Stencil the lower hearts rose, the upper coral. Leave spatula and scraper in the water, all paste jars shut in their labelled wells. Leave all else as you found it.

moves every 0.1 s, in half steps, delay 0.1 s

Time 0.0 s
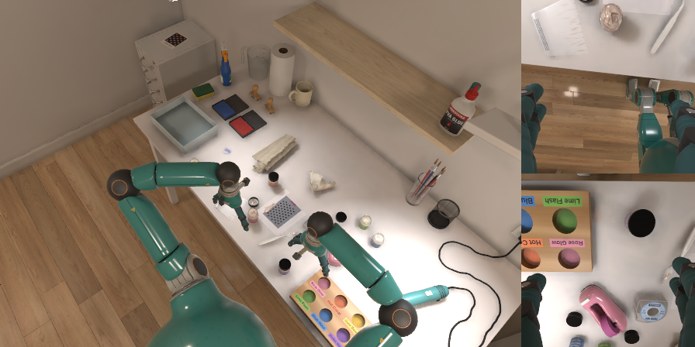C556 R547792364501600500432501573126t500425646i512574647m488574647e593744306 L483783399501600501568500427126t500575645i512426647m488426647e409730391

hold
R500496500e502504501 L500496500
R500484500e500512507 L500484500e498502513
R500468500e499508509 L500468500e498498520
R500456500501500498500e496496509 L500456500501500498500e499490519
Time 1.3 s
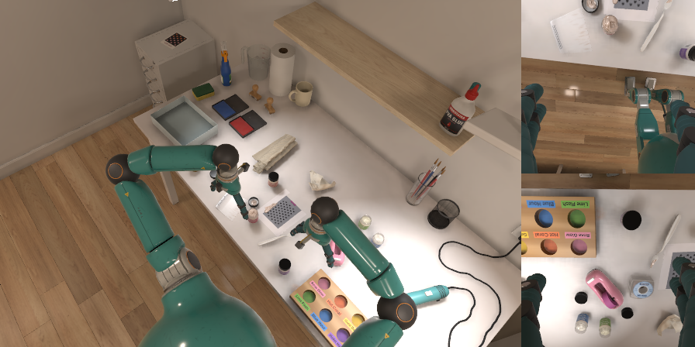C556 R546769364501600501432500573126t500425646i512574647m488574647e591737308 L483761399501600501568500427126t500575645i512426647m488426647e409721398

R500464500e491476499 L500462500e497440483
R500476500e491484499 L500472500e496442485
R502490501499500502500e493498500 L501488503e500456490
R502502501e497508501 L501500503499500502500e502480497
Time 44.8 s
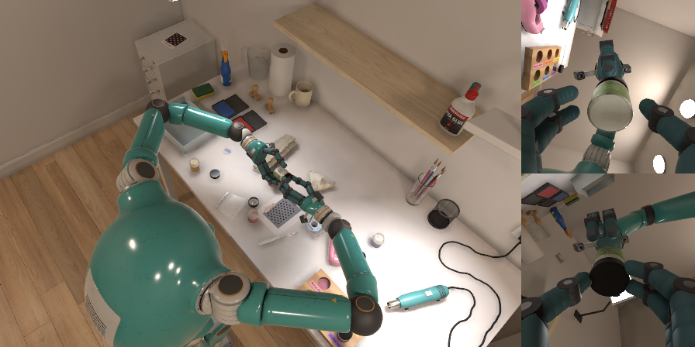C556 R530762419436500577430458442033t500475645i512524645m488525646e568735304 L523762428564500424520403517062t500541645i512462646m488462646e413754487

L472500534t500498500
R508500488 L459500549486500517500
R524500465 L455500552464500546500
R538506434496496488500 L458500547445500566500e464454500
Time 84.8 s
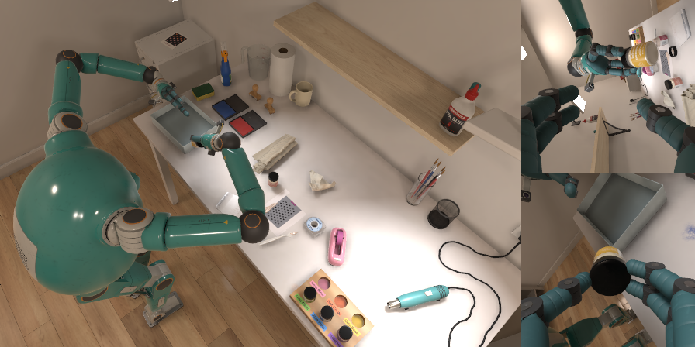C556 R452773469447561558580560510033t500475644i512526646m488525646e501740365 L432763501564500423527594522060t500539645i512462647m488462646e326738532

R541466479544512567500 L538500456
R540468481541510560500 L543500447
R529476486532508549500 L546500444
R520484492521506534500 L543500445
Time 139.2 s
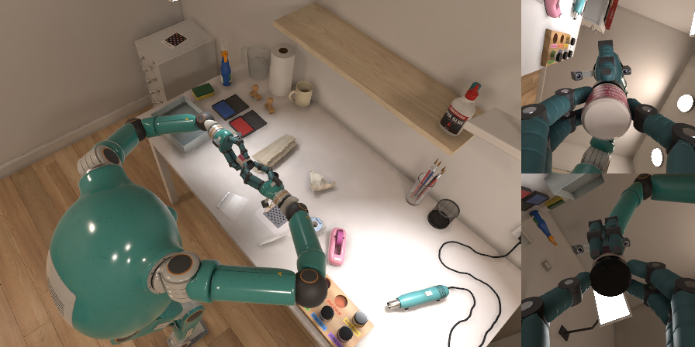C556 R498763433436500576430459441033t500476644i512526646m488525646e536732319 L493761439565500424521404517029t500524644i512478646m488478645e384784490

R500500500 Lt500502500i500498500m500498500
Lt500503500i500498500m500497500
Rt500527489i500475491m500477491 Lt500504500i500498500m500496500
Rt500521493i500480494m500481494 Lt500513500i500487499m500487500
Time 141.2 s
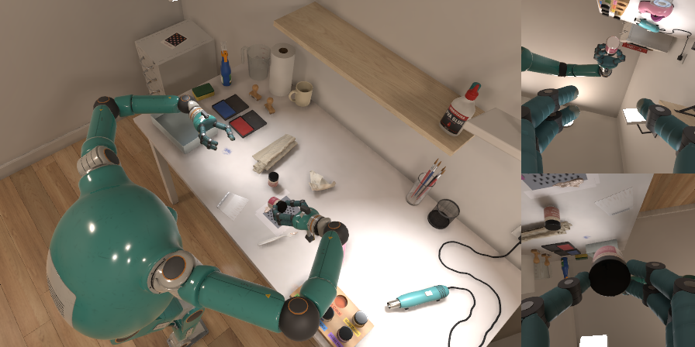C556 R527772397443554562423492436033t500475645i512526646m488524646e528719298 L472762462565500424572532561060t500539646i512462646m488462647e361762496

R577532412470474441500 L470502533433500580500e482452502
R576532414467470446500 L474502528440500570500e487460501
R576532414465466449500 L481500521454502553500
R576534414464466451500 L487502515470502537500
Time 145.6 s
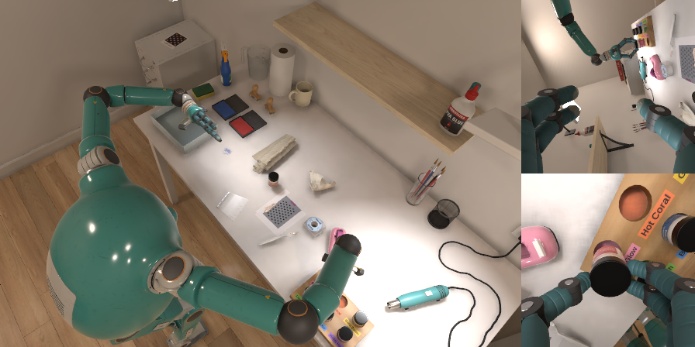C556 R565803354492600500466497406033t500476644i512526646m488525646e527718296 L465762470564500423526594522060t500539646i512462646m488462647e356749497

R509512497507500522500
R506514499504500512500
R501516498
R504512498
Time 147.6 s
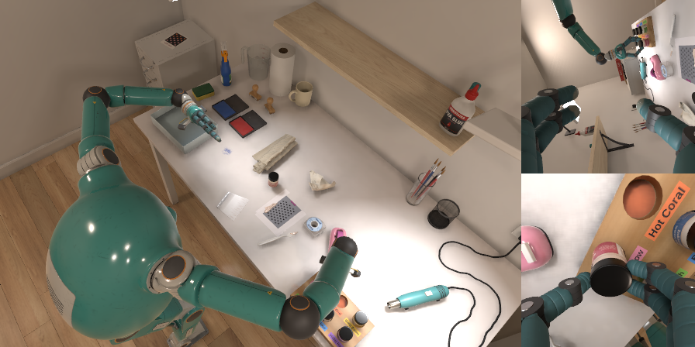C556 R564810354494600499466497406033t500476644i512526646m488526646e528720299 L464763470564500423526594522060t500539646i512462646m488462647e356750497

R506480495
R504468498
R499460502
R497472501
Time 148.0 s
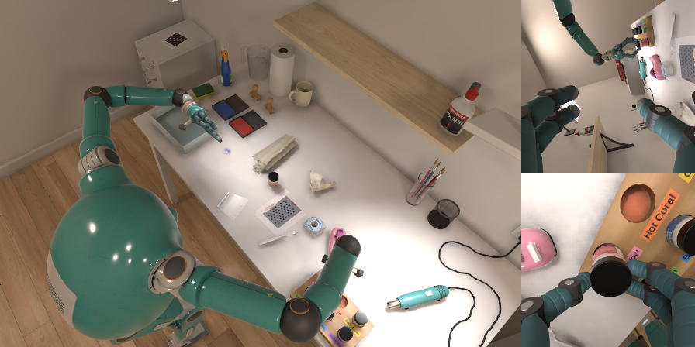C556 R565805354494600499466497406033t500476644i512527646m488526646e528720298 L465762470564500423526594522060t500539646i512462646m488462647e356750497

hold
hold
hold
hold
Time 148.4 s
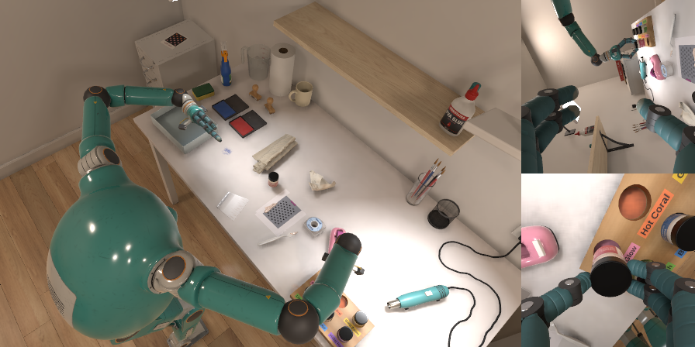C556 R564803354494600499466497406033t500476644i512527646m488526646e527719297 L465762470564500423526594522060t500539646i512462646m488462647e356749497

R506504499503500509500
R509510497506500519500
R511512498509500523500
R507510500507500522500
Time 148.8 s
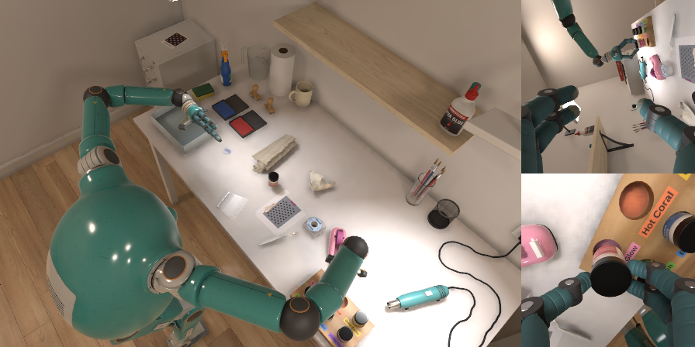C556 R565804354485599502466496406033t500476644i512527646m488526646e528720298 L465762470564500423526594522060t500539646i512462646m488462647e356749497

R504514501504500512500
R501518498
R505512496
R511506495
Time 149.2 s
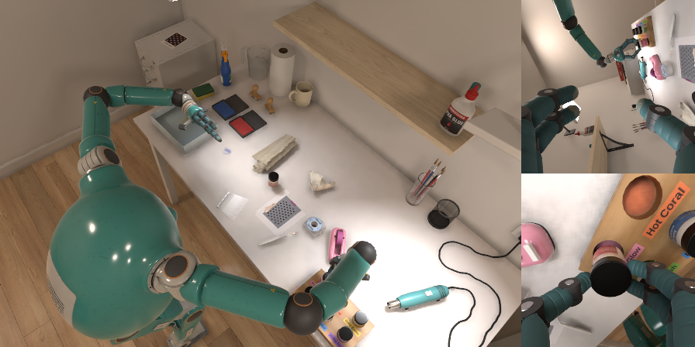C556 R566807353477597504466496406033t500476644i512527646m488526646e530722302 L465763470564500423526594522060t500539646i512462646m488462647e356749497

R503504499497500491500
R492506504494500484500
R487508505494500481500
R488510504492500483500e493486493
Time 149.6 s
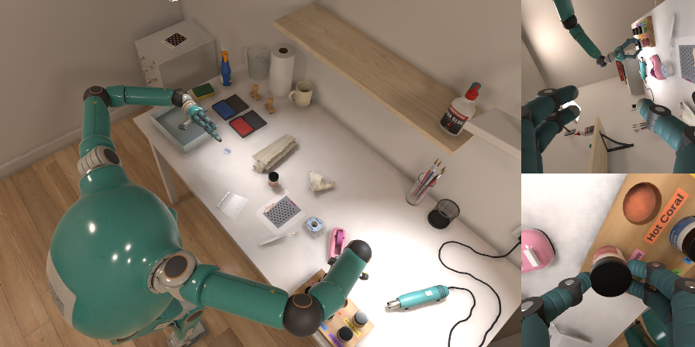C556 R566808354485599501466496406033t500476644i512527646m488526646e530722301 L465762470564500423526594522060t500539646i512462646m488462647e356749497

R492514502495500489500
R496516499498500496500
R498518499
R501520498
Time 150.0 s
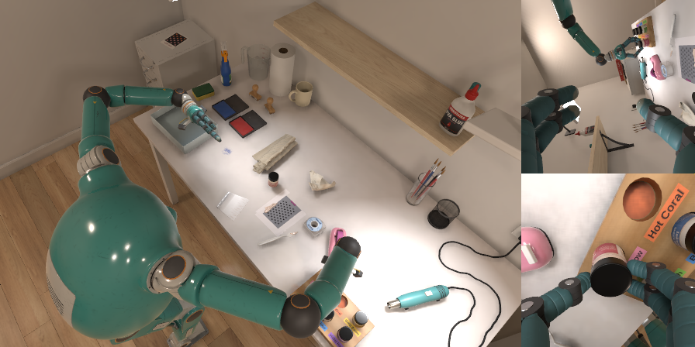C556 R564809354492600499466496406033t500476644i512527646m488526646e529720300 L465762470564500423526594522060t500539646i512462646m488462647e356749497

hold
hold
hold
hold
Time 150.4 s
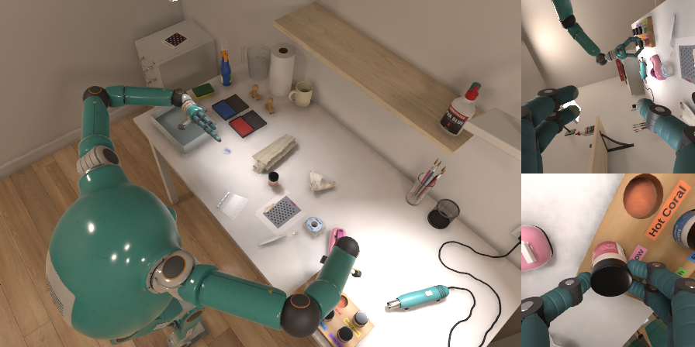C556 R564810355492600499466496406033t500477644i512527646m488526646e529720300 L464763470564500423526594522060t500539646i512462646m488462647e356749497

hold
hold
hold
hold
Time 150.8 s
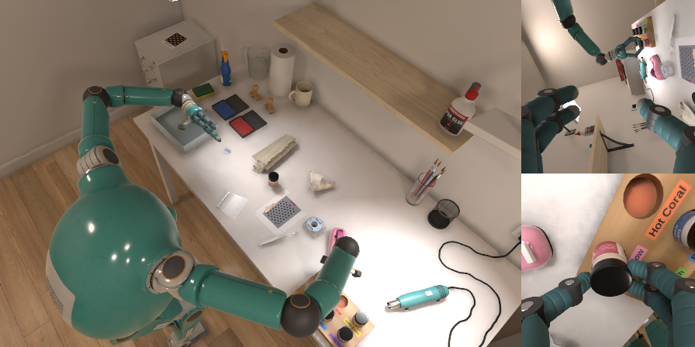C556 R564810355492600499466496406033t500477644i512527646m488526646e529720300 L464763470564500423526594522060t500539646i512462646m488462647e356750497

hold
hold
hold
R506496495
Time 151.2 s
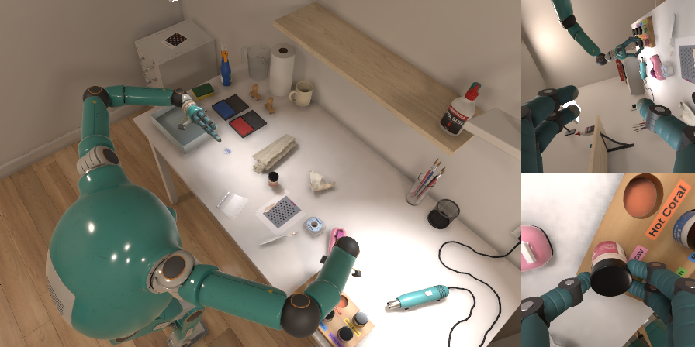C556 R564810355492600499466496406033t500477644i512527646m488526646e529720300 L464762470564500423526594522060t500539646i512462646m488462647e356749497

R506478495
R504466498
R499460502
R499474502
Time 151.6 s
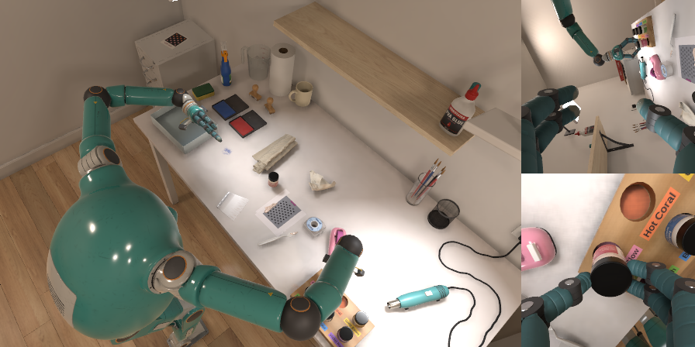C556 R565805354492600499466496406033t500476644i512527646m488526646e528719298 L465762470564500423526594522060t500539646i512462646m488462647e356749497

R500492500
hold
hold
hold
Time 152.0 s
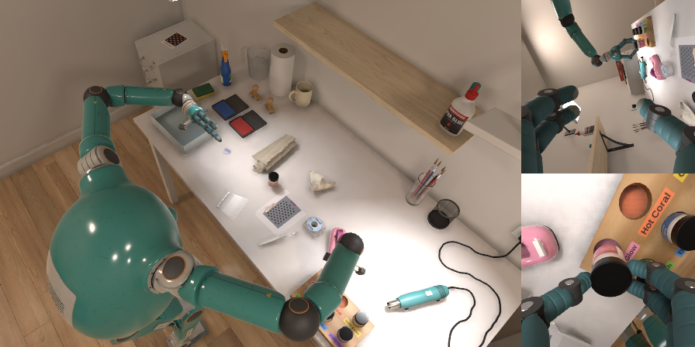C556 R565803354492600499466496406033t500476644i512527646m488526646e527719298 L465762470564500423526594522060t500539646i512462646m488462647e356749497

R504506498502500511500
R509510497507500522500
R511512498510500524500
R509512497510500521500
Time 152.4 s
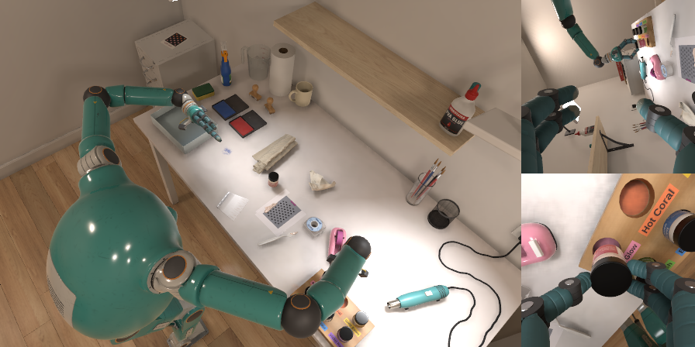C556 R565804354484599501466495406033t500476644i512527646m488526646e529720300 L465762470564500423526594522060t500539646i512462646m488462647e356749497

R504516498
R503518499
R506512499500500500500
R508506496
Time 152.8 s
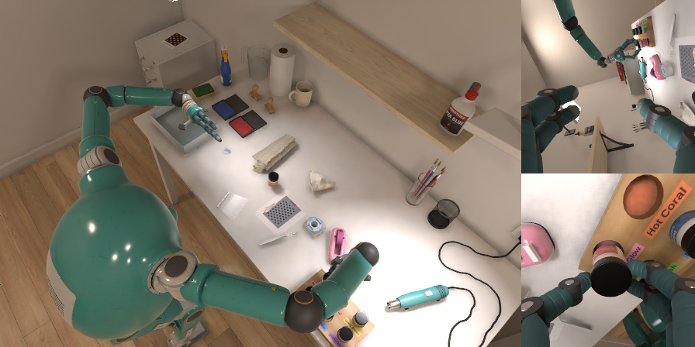C556 R567807354474597505467496406033t500476644i512527646m488526646e531722303 L465762470564500423526594522060t500539646i512462646m488462647e356749497

R501504498497500493500
R493506503494500484500
R488508504492500480500
R488510504494500481500
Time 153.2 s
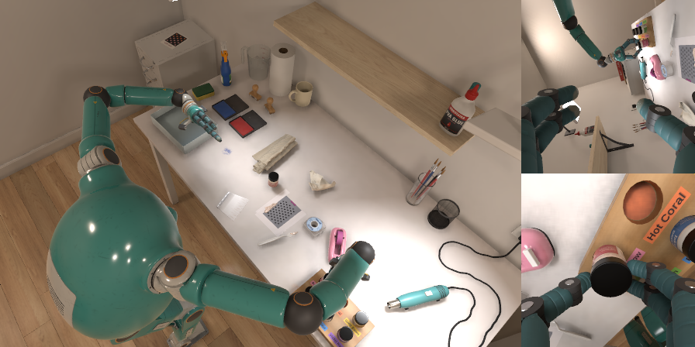C556 R566809353481598502466496406033t500476644i512527646m488526646e530722302 L465762470564500423526594522060t500539646i512462646m488462647e356749497

R493514503496500488500e497492498
R497518501
R500520500
R501520498
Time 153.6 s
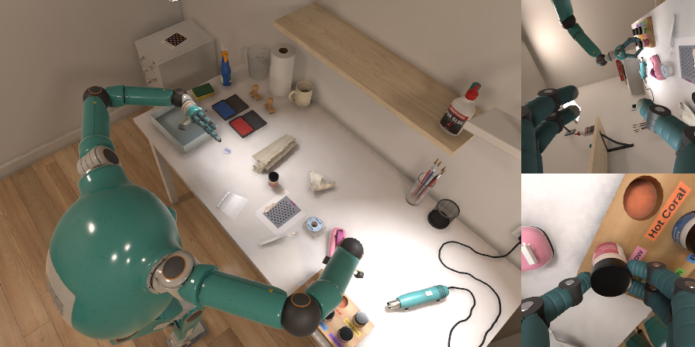C556 R564810354489599500466496406033t500477644i512527646m488526646e529720301 L464763470564500423526594522060t500539646i512462646m488462647e356750497

hold
hold
R508516496
hold
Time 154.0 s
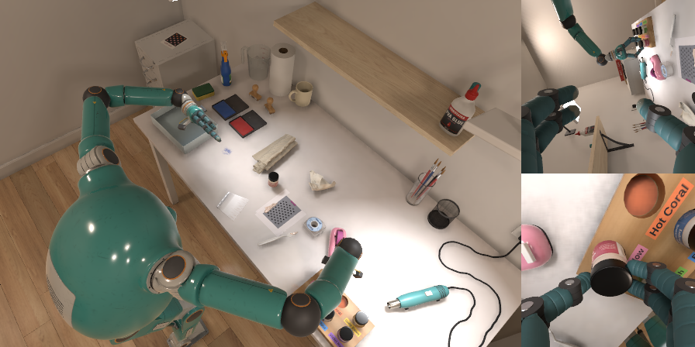C556 R564810355489599500466496406033t500477644i512527646m488526646e529720301 L464763470564500423526594522060t500539646i512462646m488462647e356750497

hold
R506498495
R506480495
R504468498
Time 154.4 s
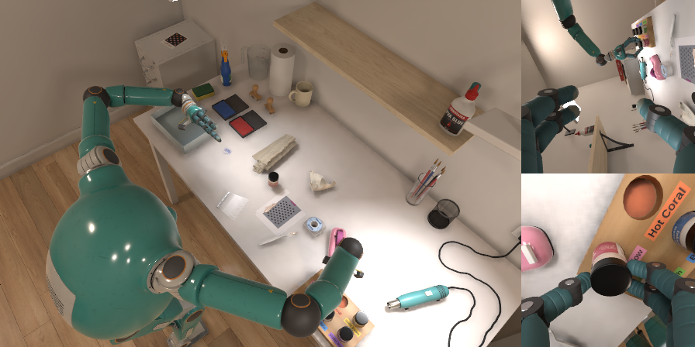C556 R565809354489599500466496406033t500477644i512527646m488526646e529720300 L465763470564500423526594522060t500539646i512462646m488462647e356750497

R499460502
R499472502
hold
hold
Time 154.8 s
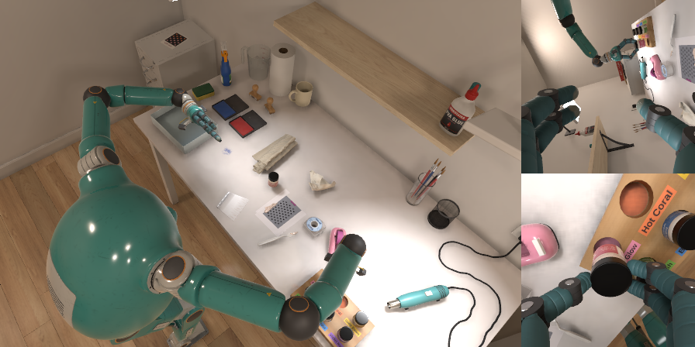C556 R565803354489599500466496406033t500477644i512527646m488526646e528719298 L465762470564500423526594522060t500539646i512462646m488462647e356749497

hold
hold
R503506499503502509500
R507514497506502519500
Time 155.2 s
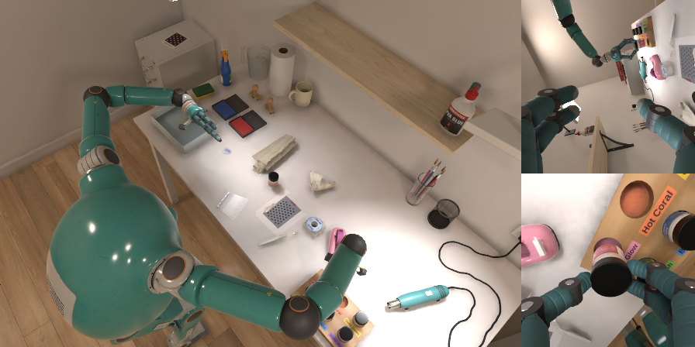C556 R565803354488599500466496406033t500477644i512527646m488526646e528719298 L465762470564500423526594522060t500539646i512462646m488462647e356749497

R508516496509500523500
R507514497508500520500
R504518498505500511500
R503520499
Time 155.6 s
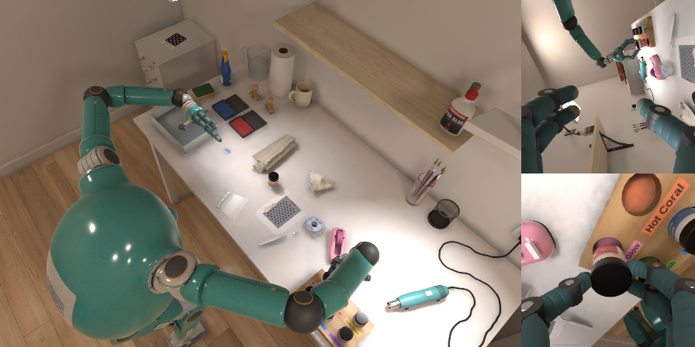C556 R566806354473596506466496406033t500477644i512527646m488526646e530722302 L465763470564500423526594522060t500539646i512462646m488462647e356749497

R506514499500500500500
R508506496
R501504498496500492500
R492506504494500484500
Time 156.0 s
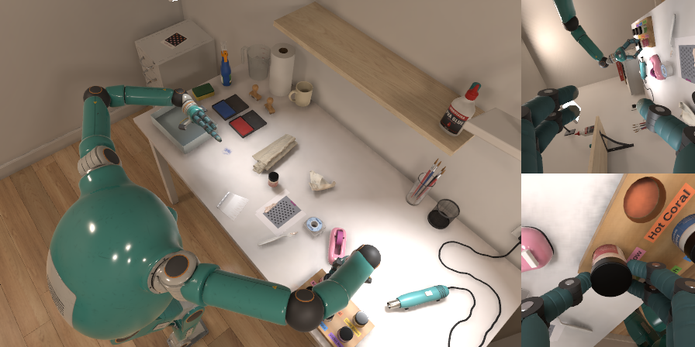C556 R567809353473596505466496406033t500477644i512527646m488526646e531723304 L465763470564500423526594522060t500539646i512462646m488462647e356749497

R488506506494500481500
R488508504494500481500e494488491
R492510502e497490498
R497510501498500496500
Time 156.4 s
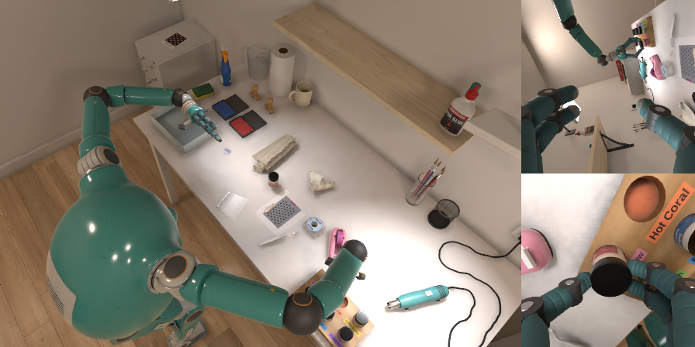C556 R565811354486599501466496406033t500477644i512527646m488526646e530721301 L465762470564500423526594522060t500539646i512462646m488462647e356749497

R499510502
R500508500
R500506500
hold
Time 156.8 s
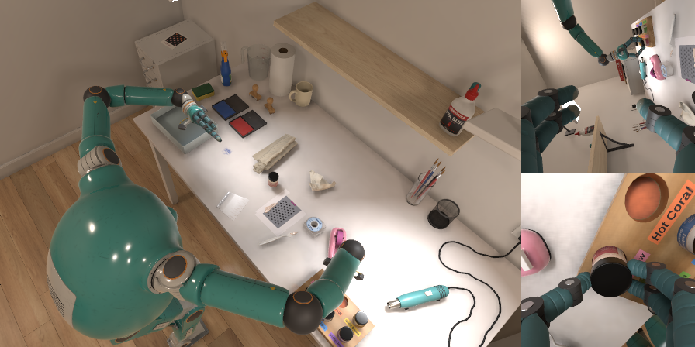C556 R565812354487599500465496406033t500477644i512527646m488526646e530721302 L465762470564500423526594522060t500539646i512462646m488462647e356749497

R501504498
hold
Rt500523491i500480494m500481494
Rt500508498i500493499m500493499 Lt500496499i500503500m500503499
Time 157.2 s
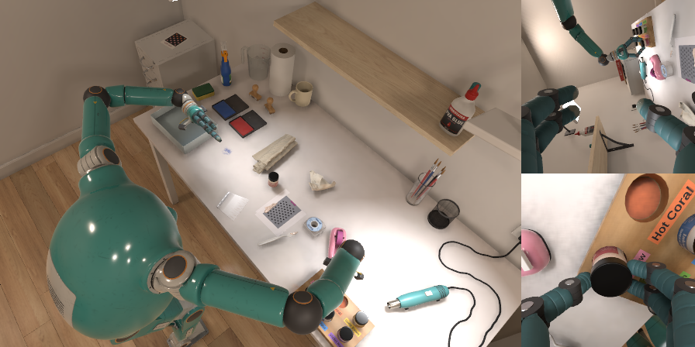C556 R565812354487599500465496406033t500477644i512527646m488526646e530721302 L465763470564500423526594522060t500539646i512462646m488462647e356750497

Rt500499500i500501500m500501500 Lt500499500i500502501m500501500
Rt500498500i500502500m500502500 Lt500495499i500504500m500504499
Rt500497500i500503500m500503500 Lt500501500i500501500m500499500
Rt500496500i500504500m500503500 Li500499500m500499500
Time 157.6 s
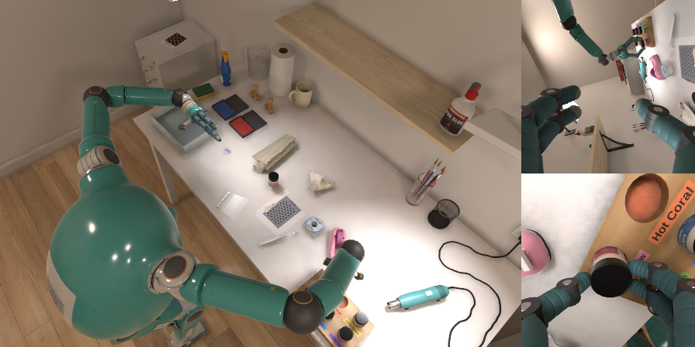C556 R565813354487599500465496406037t500474644i512529646m488528647e530721302 L465763470564500423526594522055t500536645i512464647m488464646e356750497

Rt500488501i500510500m500510500 Li500499500
Ri500508500m500509500
Ri500505500m500506500
hold
